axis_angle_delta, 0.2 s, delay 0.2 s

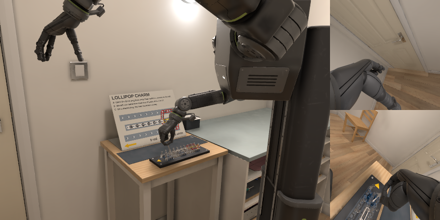R 299 -277 74, 0 0 -100, 77 64 0, 0, tips 14 35 91, 16 43 93, 5 37 53, -8 36 47, -18 35 43. L 568 70 461, 0 0 -100, -100 0 0, 81, tips 13 10 103, 18 -89 104, 3 -89 105, -11 -90 102, -24 -88 86. Base. Camera 238 682 466, 7 -97 -23, -100 -8 1

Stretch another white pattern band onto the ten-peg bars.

right position: 0.1 -0.1 0.5; rotation: 0.55 0.78 -0.29 0.1; thumb: 0.2 0.7 -0.4; index: 0.2 -0.8 -0.5; middle: 0.0 0.0 0.0; ring: 0.0 -0.1 0.1; little: 0.0 0.0 0.0
left position: 0.0 0.0 0.0
base: 0.0 0.0 0.0
